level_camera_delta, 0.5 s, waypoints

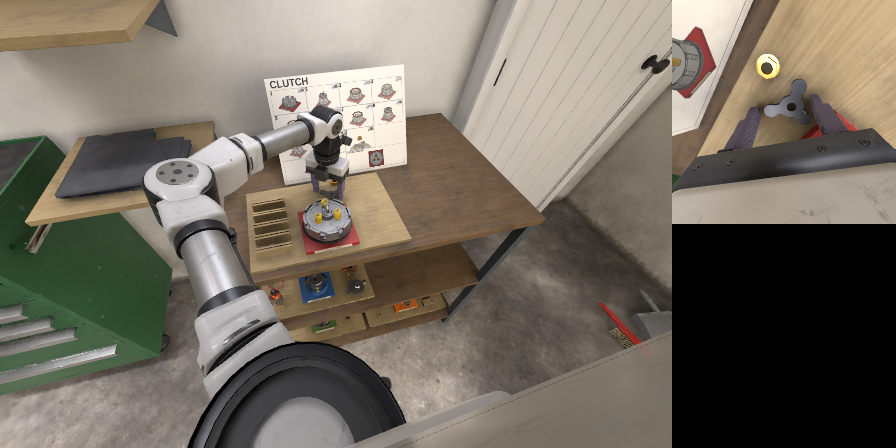R -24 555 583, 0 100 0, 90 0 -43, 70. Camera 582, 0 77 64, 100 0 0

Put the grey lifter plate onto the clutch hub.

R500500500500500500453
